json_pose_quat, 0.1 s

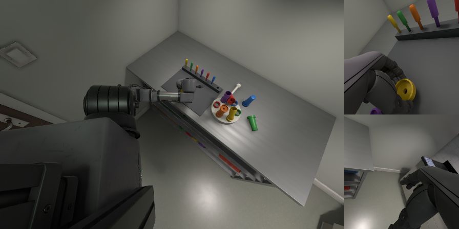R 486 -386 1226, 0 0 -100, 100 0 0, 96, tips 15 -12 123, 26 105 124, 5 106 125, -16 106 122, -40 102 103. L 331 554 898, 0 0 -100, 6 -100 0, 41, tips 15 -17 124, 23 -74 126, 5 -74 125, -11 -41 61, -27 -37 55. Base. Head 81 66. Camera 169 59 1617, 6 40 -91, 99 -15 0
{"right": {"position": [0.486, -0.386, 1.226], "rotation": [0.000, 0.707, 0.707, 0.000], "gripper": 0.096, "thumb": [0.015, -0.012, 0.123], "index": [0.026, 0.105, 0.124], "middle": [0.005, 0.106, 0.125], "ring": [-0.016, 0.106, 0.122], "little": [-0.040, 0.102, 0.103]}, "left": {"position": [0.331, 0.554, 0.898], "rotation": [0.001, 1.000, 0.030, 0.000], "gripper": 0.041, "thumb": [0.015, -0.017, 0.124], "index": [0.023, -0.074, 0.126], "middle": [0.005, -0.074, 0.125], "ring": [-0.011, -0.041, 0.061], "little": [-0.027, -0.037, 0.055]}, "base": [0.000, 0.000, 0.000], "head": [1.422, 1.153]}

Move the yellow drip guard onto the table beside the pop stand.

{"left": {"position": [0.358, 0.522, 0.914], "rotation": [0.001, 1.000, 0.026, -0.001], "gripper": 0.026, "thumb": [0.016, -0.026, 0.123], "index": [0.023, -0.069, 0.125], "middle": [0.005, -0.070, 0.124], "ring": [-0.011, -0.041, 0.059], "little": [-0.027, -0.038, 0.053]}}
